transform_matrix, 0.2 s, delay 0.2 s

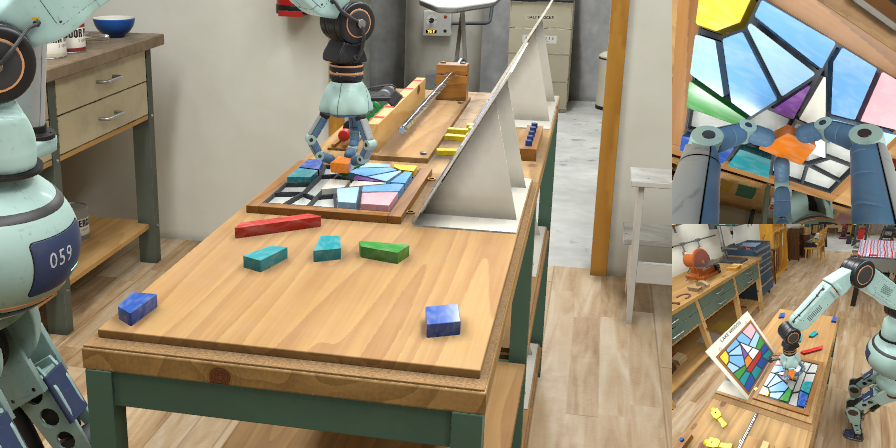R 426 395 64, 0 -1 -100, -8 -100 1, 31, tips 0 -20 130, 21 10 132, -25 11 132. Base. Camera 855 -1368 519, -23 93 -30, 97 25 0
matrix: 0.997 -0.079 -0.005 0.426 -0.079 -0.997 -0.009 0.395 -0.004 0.010 -1.000 0.064; gripper: 0.031; thumb: 0.000 -0.020 0.130; index: 0.021 0.010 0.132; middle: -0.025 0.011 0.132
base: 0.000 0.000 0.000

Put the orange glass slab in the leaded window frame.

matrix: 0.994 -0.105 0.003 0.419 -0.105 -0.994 0.000 0.421 0.003 0.000 -1.000 0.053; gripper: 0.016; thumb: 0.000 -0.017 0.129; index: 0.008 0.010 0.125; middle: -0.008 0.006 0.123
